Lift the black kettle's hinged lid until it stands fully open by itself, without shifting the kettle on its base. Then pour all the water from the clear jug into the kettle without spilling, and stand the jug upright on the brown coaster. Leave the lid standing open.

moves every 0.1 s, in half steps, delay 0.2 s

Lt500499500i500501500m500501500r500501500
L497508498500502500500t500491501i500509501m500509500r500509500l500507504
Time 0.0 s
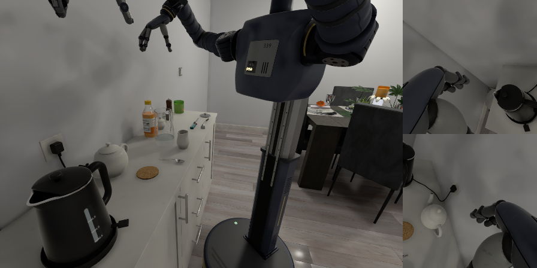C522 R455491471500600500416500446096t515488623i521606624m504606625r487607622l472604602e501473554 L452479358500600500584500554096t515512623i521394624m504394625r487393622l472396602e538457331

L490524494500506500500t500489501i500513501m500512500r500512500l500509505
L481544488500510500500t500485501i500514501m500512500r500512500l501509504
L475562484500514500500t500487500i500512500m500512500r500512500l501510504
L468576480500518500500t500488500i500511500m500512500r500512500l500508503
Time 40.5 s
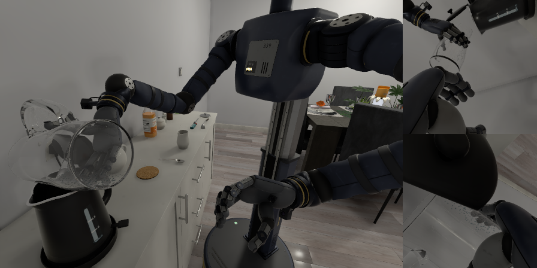C522 R440541328475495403525596488096t514488623i522612622m504608625r488610620l472607600e486542442 L520566310446514417583526451046t515484624i521422625m504423625r488422622l472420609e612506306

hold
R502492504
hold
hold
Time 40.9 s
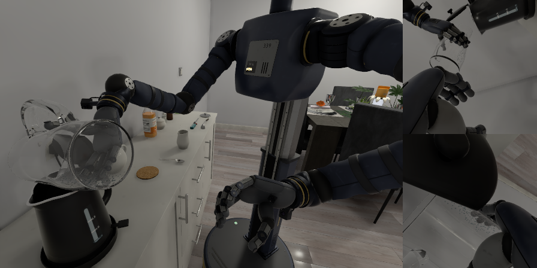C522 R440541328475495403525596488096t514488623i522612622m504608625r488610620l472607600e486542442 L520566310446514417583526451046t515484624i521422625m504423625r488422622l472420609e612506306

hold
hold
hold
hold
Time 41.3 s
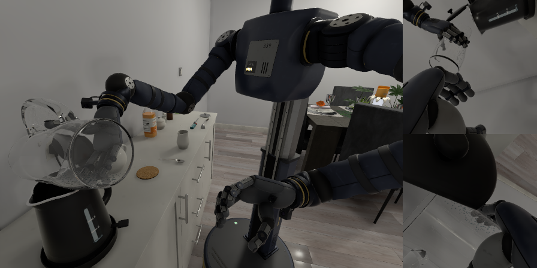C522 R440541329475495403525596488096t514488623i522612622m504608625r488610620l472607600e486542442 L520566310446514417583526451046t515484624i521422625m504423625r488422622l472420609e612506306

hold
hold
R506498501501500506500
R512502500504500512500
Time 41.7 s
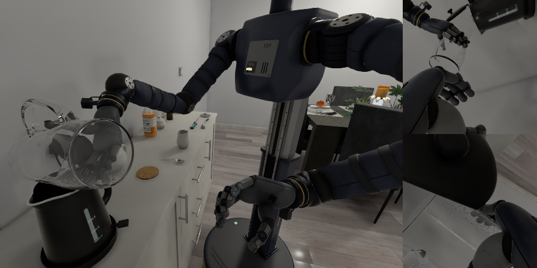C522 R440541329475495403525596488096t514488623i522612622m504608625r488610620l472607600e486542442 L520566310446514417583526451046t515484624i521422625m504423625r488422622l472420609e612506306

R517510499507502519500e517510496
R521516497511502524500e523514493
R526520495513502529500e526516493
R526518495513502532500e528516494
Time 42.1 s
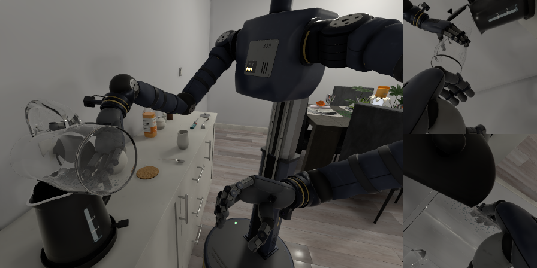C522 R442542328475496403516598491096t514488623i522612622m504608625r488610620l472607600e487543442 L520566310446514417583526451046t515484624i521422625m504423625r488422622l472420609e612505306

R529518495515502533500t500542504e528514494
R526516495513504532500e526512493
R528510494514502530500e525510490
R529504492514500530500e524508489
